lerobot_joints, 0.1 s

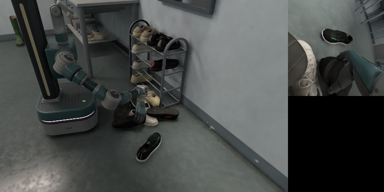R joints 54 30 -77 74 48 -108 125, 503 -201 88, -30 11 -95, 3 -99 -12, 79, tips 6 -13 121, 21 81 125, 3 81 125, -13 78 121, -28 77 110. Torso joints 51. Base. Camera 274 -1282 1057, 20 80 -57, 97 -22 2
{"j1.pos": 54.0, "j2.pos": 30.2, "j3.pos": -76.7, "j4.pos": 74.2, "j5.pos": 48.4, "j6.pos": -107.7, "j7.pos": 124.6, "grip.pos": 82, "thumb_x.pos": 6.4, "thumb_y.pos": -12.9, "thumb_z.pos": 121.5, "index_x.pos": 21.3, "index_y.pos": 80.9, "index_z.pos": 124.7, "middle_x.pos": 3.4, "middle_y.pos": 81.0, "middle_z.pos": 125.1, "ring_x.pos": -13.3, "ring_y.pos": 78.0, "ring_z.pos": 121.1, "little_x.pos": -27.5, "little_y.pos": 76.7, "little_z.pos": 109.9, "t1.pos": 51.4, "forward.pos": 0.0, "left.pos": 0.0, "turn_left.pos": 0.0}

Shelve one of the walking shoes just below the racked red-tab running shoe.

{"j1.pos": 58.4, "j2.pos": 32.5, "j3.pos": -78.7, "j4.pos": 78.8, "j5.pos": 53.4, "j6.pos": -110.8, "j7.pos": 126.6, "grip.pos": 66, "thumb_x.pos": 7.9, "thumb_y.pos": 19.2, "thumb_z.pos": 125.5, "index_x.pos": 20.2, "index_y.pos": 67.1, "index_z.pos": 122.9, "middle_x.pos": 4.0, "middle_y.pos": 67.1, "middle_z.pos": 121.7, "ring_x.pos": -12.2, "ring_y.pos": 65.9, "ring_z.pos": 118.3, "little_x.pos": -27.4, "little_y.pos": 76.5, "little_z.pos": 109.9, "t1.pos": 52.6, "forward.pos": 0.0, "left.pos": 0.1, "turn_left.pos": 0.0}
